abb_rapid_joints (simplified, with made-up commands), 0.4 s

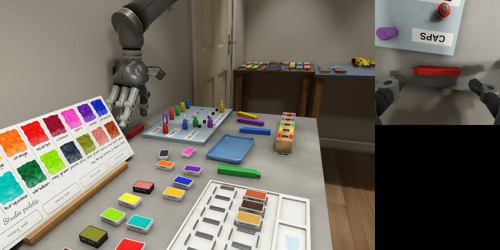R joints 47 76 34 57 -56 62 -105, 691 -363 60, 7 0 -100, 25 97 2, 104, tips 0 -65 176, 30 122 159, 0 62 178, -30 122 159. Torso joints 878. Base. Camera 465 394 302, 7 -94 -34, -100 -6 -4
MoveAbsJ [46.8,76.0,34.2,57.4,-56.4,61.8,-104.9], v10, fine, tool0;
g_MoveTo 103.8;
Set_thumb [0.0,-64.6,176.0];
Set_index [30.3,122.0,159.4];
Set_middle [0.0,62.4,178.2];
Set_ring [-30.3,122.0,159.4];
Set_torso [878.0];
Set_base [0.0,0.0,0.0];

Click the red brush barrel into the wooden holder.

MoveAbsJ [46.3,79.9,34.8,55.0,-58.7,60.7,-103.9], v100, fine, tool0;
g_MoveTo 95.0;
Set_thumb [0.0,-58.6,176.0];
Set_index [30.3,123.0,158.4];
Set_middle [0.0,57.4,178.2];
Set_ring [-30.3,123.0,158.4];
Set_torso [879.4];
